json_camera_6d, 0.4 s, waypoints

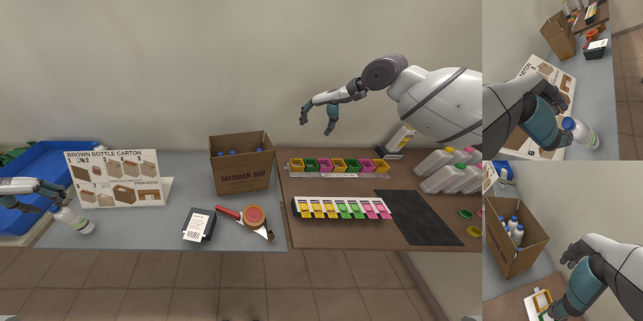R 302 -143 653, 1 69 72, -63 -56 54, 85, tips 21 5 153, 34 110 155, 9 111 155. L -719 165 595, 1 69 72, -83 41 -38, 43, tips 21 -26 153, 34 -89 155, 9 -90 154. Base. Head 0 46. Camera 1532, 0 -70 -72
{"right": {"position": [0.302, -0.143, 0.653], "rotation": [-0.775, 0.460, -0.434, -0.632, -0.555, 0.540], "gripper": 0.085, "thumb": [0.021, 0.005, 0.153], "index": [0.034, 0.110, 0.155], "middle": [0.009, 0.111, 0.155]}, "left": {"position": [-0.719, 0.165, 0.595], "rotation": [0.561, 0.592, -0.579, -0.828, 0.408, -0.384], "gripper": 0.043, "thumb": [0.021, -0.026, 0.153], "index": [0.034, -0.089, 0.155], "middle": [0.009, -0.090, 0.154]}, "base": [0.000, 0.000, 0.000], "head": [0.001, 0.799]}

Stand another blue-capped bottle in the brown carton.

{"right": {"position": [0.302, -0.143, 0.653], "rotation": [-0.775, 0.460, -0.434, -0.632, -0.555, 0.540], "gripper": 0.085, "thumb": [0.021, 0.005, 0.153], "index": [0.034, 0.110, 0.155], "middle": [0.009, 0.111, 0.155]}, "left": {"position": [-0.719, 0.179, 0.610], "rotation": [0.561, 0.593, -0.577, -0.828, 0.409, -0.385], "gripper": 0.026, "thumb": [0.021, -0.035, 0.153], "index": [0.034, -0.079, 0.155], "middle": [0.009, -0.081, 0.154]}, "base": [0.000, 0.000, 0.000], "head": [0.004, 0.800]}
